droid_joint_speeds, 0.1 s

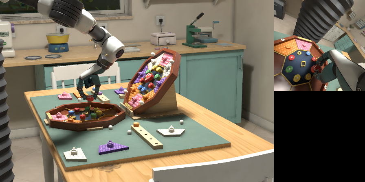R joints -25 73 94 110 -74 -109, 230 -458 877, 0 0 -100, -17 99 0, 25, tips 15 27 124, 25 66 126, 6 68 125, -10 42 56, -22 42 51. Torso joints 446. Base. Camera -1384 -1283 1331, 91 35 -24, 35 -94 -2

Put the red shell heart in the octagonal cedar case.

[-0.11, -0.04, 0.19, -0.36, -0.40, -0.73, 0.89, 0.000, 0.000, 0.000, 0.000, 0.000, 0.000, 0.000, 0.000, 0.000, 0.000, 0.000, 0.000, 0.000, 0.000, 0.000, 0.000, 0.000, 0.000, 0.00]
